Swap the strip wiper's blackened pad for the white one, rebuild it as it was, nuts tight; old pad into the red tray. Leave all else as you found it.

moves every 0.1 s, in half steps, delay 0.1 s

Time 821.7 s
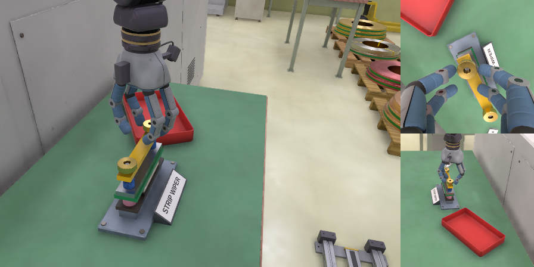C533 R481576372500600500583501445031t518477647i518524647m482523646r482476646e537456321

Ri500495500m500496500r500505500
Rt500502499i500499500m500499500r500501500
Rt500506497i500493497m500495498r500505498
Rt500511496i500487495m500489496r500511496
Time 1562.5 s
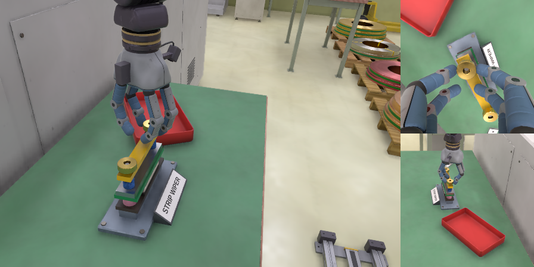C533 R481576372500600500583500444026t518479646i518520646m482516645r482484645e537456321

R500500500500498500500t500512496i500483494m500490496r500510496
R500500500500490500500t500512496r500506498
R502500498500478500500m500497499
R506500497500458500500
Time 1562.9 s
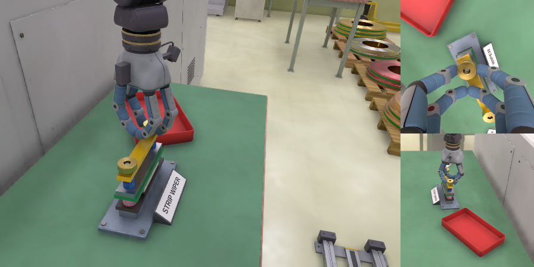C533 R481576372500600500585500447024t518480646i518520646m482507642r482494641e537456322

R510498497500438500500
R514498498502414500500
R516500498502394500500
R516500502502384500500
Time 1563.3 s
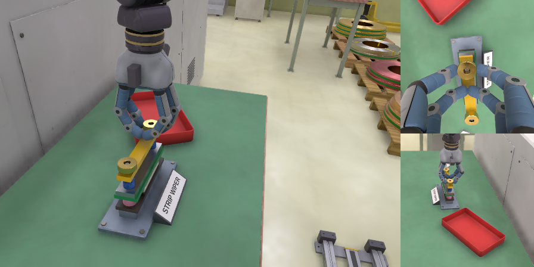C533 R483576372500600500600500494024t519480646i518520646m482507642r482494642e538455321

R517500504500382500500
R515500508500382500500
R513500511500380500500
R510498515502380502500
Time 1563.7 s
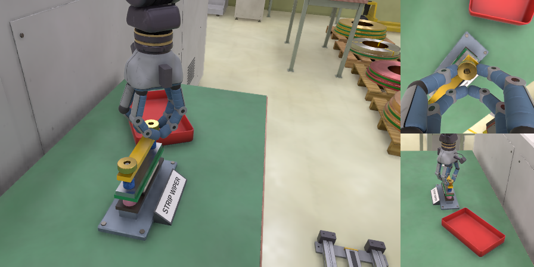C533 R487576372500600500573500569024t519480646i518520646m482507642r482494642e540455321

R506500517500380502500
R506500515500380500500
R500500518502380500500
R500500516502380500500t499510497r500502500
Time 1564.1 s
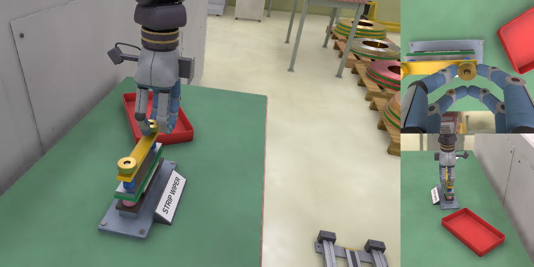C533 R487576376500600500498500600024t519481646i518520646m482507642r482494642e540455323

R494500517502382500500i501484495m500498500
R489500513500382500500
R489500513502380500500t499510497i501486496m500499500r500501500
R487500510502380500500t499509497i501487496m500499500r500499500
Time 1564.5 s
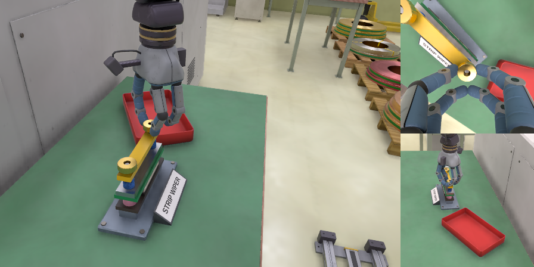C533 R486576379500600500433500574024t519480646i518520646m482507642r482494642e539456324

R485498508502380500500t499507498i501489497m500502501r500498501
R483500506500380500500t499506498i501491497m500504501r500496501
R482500498500380500500t499505498i501492497m500505501r500496501
R482500498502382502500t499504499i501494498m500505502r500495502
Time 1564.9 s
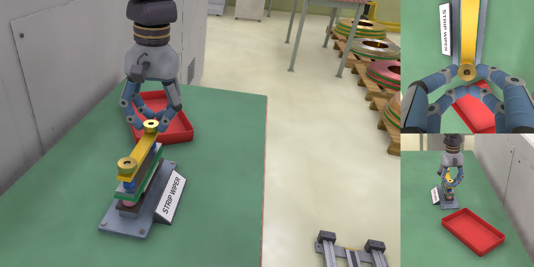C533 R483576380500600500401500490024t519480647i518520647m482510643r482491643e537458326

R483500492502382502500t500506498i502492498m500501501r500498501
R485500490502380500500t500509497i502487496m500496499r500504499
R488500485502380500500t500512496i502485495m500492497r500507497
R492500483500382500500t499511496i502485495m500494497
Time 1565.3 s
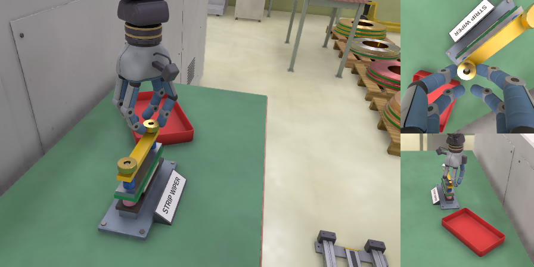C533 R480576379500600500432500426025t519479647i518520647m482512644r482489644e536458325

R492498485500382502500i502488496m500498499r500502499
R498500482500382500500t499509497i502490497m500501501r500499501
R500498482502384502500t499508497i502491497m500503501r500498501
R502500484502404500500i502491497r500497501
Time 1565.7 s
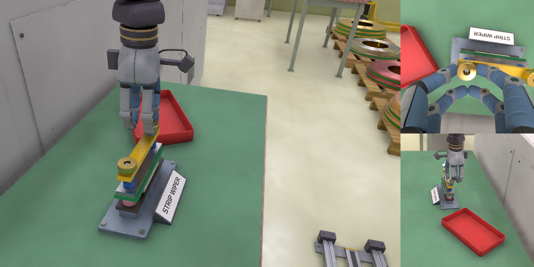C533 R479576375500600500518500402024t519479647i518520647m482508643r482493643e536457323

R505500489500428500500t499507498i502492498m500503501r500497501
R503500494500460500500t499509497i502490497m500501500r500499500
Rt500510497i502487496m500497499r500503499
Rt500511496i502487495m500496498r500504498
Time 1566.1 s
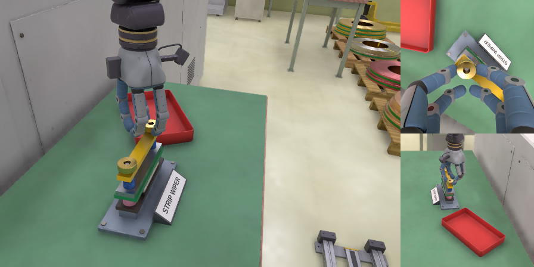C533 R480576373500600500557500418025t518479647i518520647m482510644r482490644e536457322

Ri502487495
R500500500t500508498i502490497r500501500
R498500502500506500500t500503499i501497499m500501500r500499500
R498500502500514500500t500499500i500501500m500502501r500498501
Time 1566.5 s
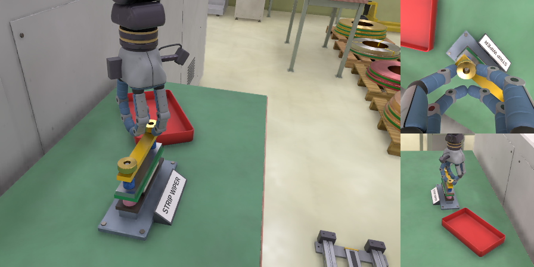C533 R480576373500600500557500418025t519479647i518520647m482508642r482493643e536457322

R498500504500528500500
R497500506500544500500t500499500i500501500m500502501r500498501
R497500510498570500500t500499500m500503500r500498500
R498500514498594500500t500497500i500503500m500504500r500496500
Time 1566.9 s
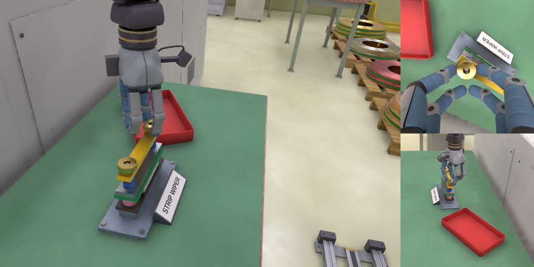C533 R479576374500600500529500404029t519477647i518522647m482510643r482491643e536457323

R500500516498606500500t500493500i500506500m500511502r500489502
R502500516500608498500i500506500m500514503r500485503
R506500515500608498500t500497500m500513503r500486503
R508502515500608500500m500509502r500490502
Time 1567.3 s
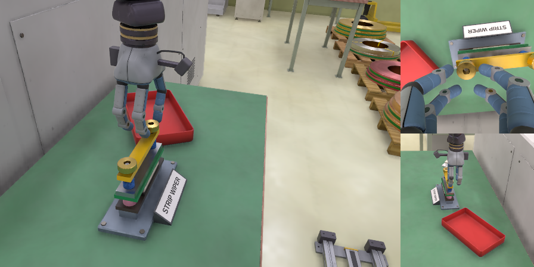C533 R479576378500600500456500410041t519471647i518527647m482522646r482478646e535458325

R510500513498608500500t500501500m500505501
R513500511498608500500
R515500506500608500500m500502500
R515500504500608500500r500499500
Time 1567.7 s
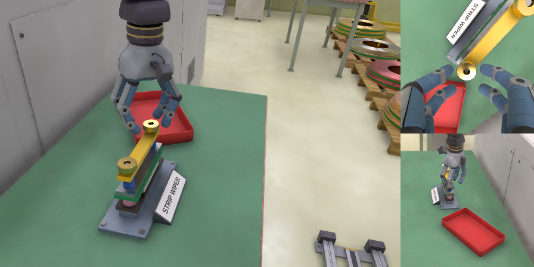C533 R482576380500600500406500465040t519471647i518528647m482527647r482473647e536458326

R516500502498610500500
R516500500498610500500
R516500496500608498500
R515500492500608498500
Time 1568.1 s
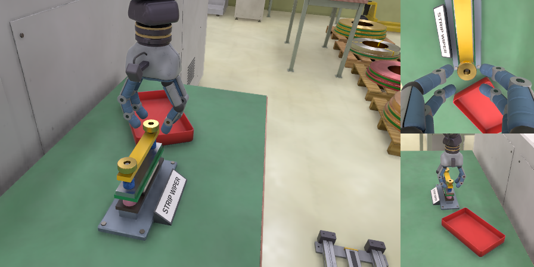C533 R485576380500600500405500531040t519471647i518528647m482528647r482472647e538457325

R513500490498608500500
R511500489498608500500
R508502485500608500500
R506500485500602500500
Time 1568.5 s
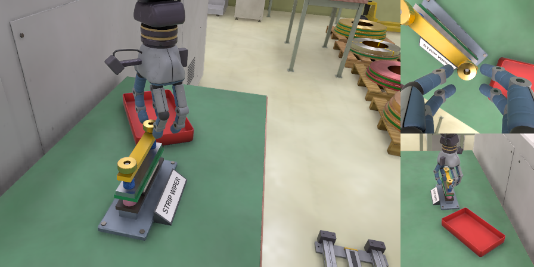C533 R487576378500600500461500592040t519471647i518528647m482528647r482472647e540456324

R503500490500566500500
R502500496500528500500
hold
hold
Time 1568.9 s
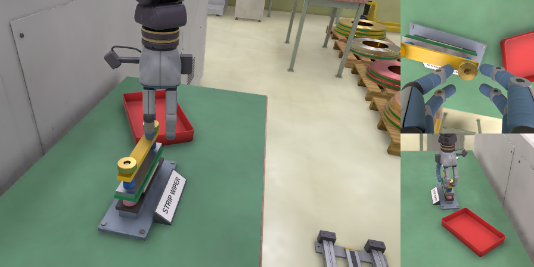C533 R488576376500600500490500599040t519471647i518528647m482528647r482472647e540455323

Rt500502500i500498500m500498500r500502500
Rt500506500i500495500m500495500r500505500
hold
Rt500506500i500495500m500495500r500505500
Rt500506500i500495500m500495500r500505500
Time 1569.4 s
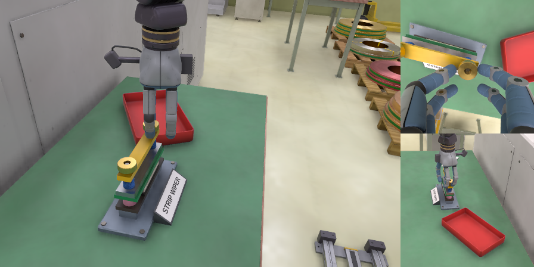C533 R488576376500600500489500599031t519477647i518524647m482524647r482476647e540455323

Ri500495500m500495500r500505500
Rt500502499i500496499m500498499r500503499
Rt500506497i500490496m500493497r500508497
Rt500510496i500484494m500488495r500513495
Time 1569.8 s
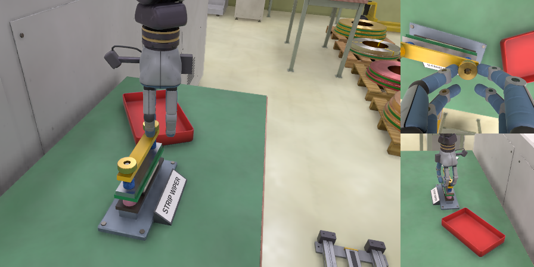C533 R488576376500600500489499599026t519480647i518522647m482519646r482482646e540455323

Rt500511496i500483494m500487495r500513495
R500500500500498500500t500512496i500482494m500489497r500510497
R498500502500490500500m500494499
R498498504500478500500m500497500
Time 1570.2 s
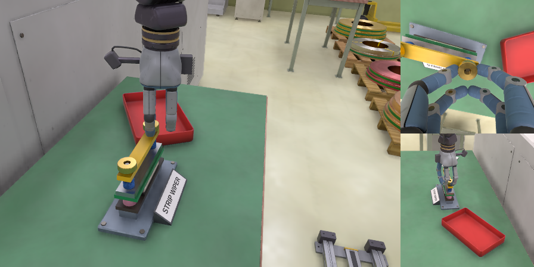C533 R488576376500600500487500599024t519481646i518521646m482507642r482493642e540455323

R499498506500460500500t500511497i500484495m500499500r500501500
R497500508500440500500t500509497i500486495m500501500r500499500
R493500511500416500500t499508497i500488496m500503501r500497501
R491500513500398500500t499506498i500490497m500505502r500495502
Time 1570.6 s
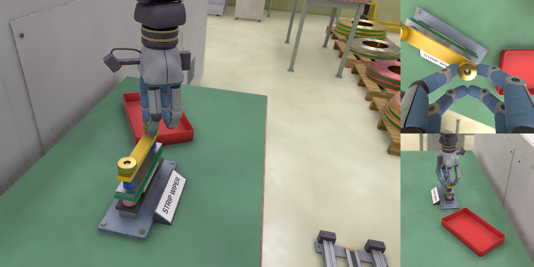C533 R487576378500600500450500586024t520481647i518521646m482508643r482492643e539456324

R491500513500390500500t499505498i500493498m500506502r500494502
R487500512502388500500
R485500508502388500500i500492498
R482500504502388502500t499509497i500489497m500497499r500503499
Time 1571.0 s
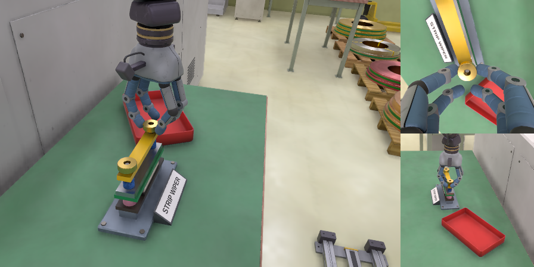C533 R485576380500600500407500536025t519480647i518521646m482513644r482487644e538457325

R482500500500388500500t499513496i501484495m500492497r500508497
R484498500502388500500i501484494m500491496r500509496
R484500498502388500500i501485495m500494498r500506498
R485500492500388502500t499511496i501486495m500499500r500501500
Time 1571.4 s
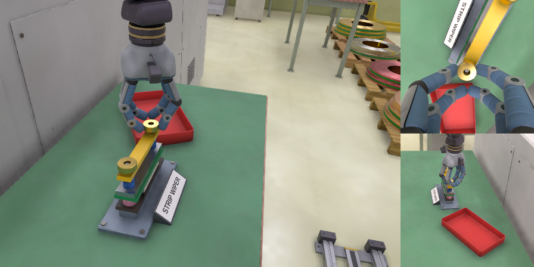C533 R482576379500600500413500451023t519481647i518520646m482507642r482493642e536458325

R485500490500388502500t499508497i501489497m500503502r500497502
R488500485500388500500t499507498i501492498m500506502r500495502
R490498485502388500500t499506498i501494498m500507502r500493502
R492500485502388502500t499505498i501496499m500506502r500494502
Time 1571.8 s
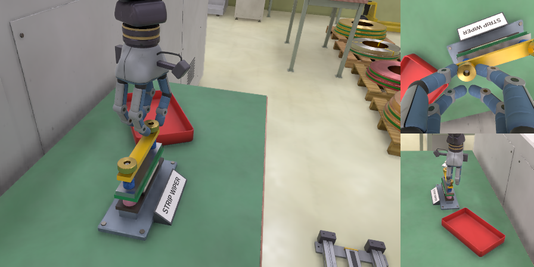C533 R479576377500600500472500404025t519479647i518520647m482512644r482489644e535458324

R498500482500388502500i501496498m500504501r500495501
R500500482500392500500t499509497i501491497m500499499r500501499
R502500486500408500500t499512496i501486495m500493497r500508497
R505500489500430500500t499514495i501484494m500490496r500510496
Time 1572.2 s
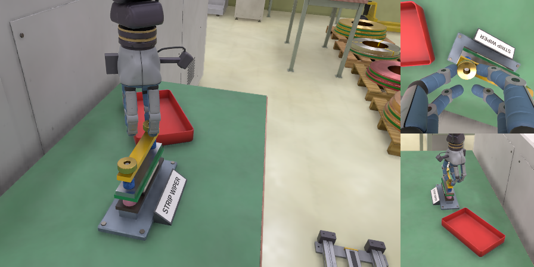C533 R479576374500600500543500410025t519479647i518521646m482513644r482488644e536457323

R503500494500462500500i501483494
R502500498500486500500i501484495
Rt500512496i501486496m500499500r500501500
Rt500511496i501487496m500501500r500500501
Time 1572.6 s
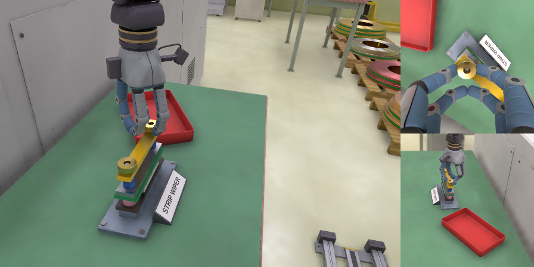C533 R479576373500600500558500418024t519480647i518520646m482507642r482493642e536457322

Rt500508498i501491498m500501501r500499501
R500500500500506500500t500503499i500497499m500499500r500500499
R500500500500514500500t499500500i500500499m500499500r500500499
R498500502500528500500t500499500i500501500m500500499
R497500506500544500500m500501500r500499500
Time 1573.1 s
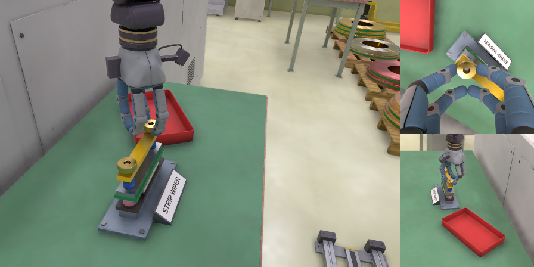C533 R479576373500600500549500413027t519478647i518521646m482508642r482492642e536457322

R497500510500572500500t500500499i500501500m500502500r500499500
R498500514500598500500t500498499i500503500m500503500r500497500
R500500518498612500500t500494499i500507500m500512502r500489502
R502500518498616500500t500492499i500507500m500515503r500484503
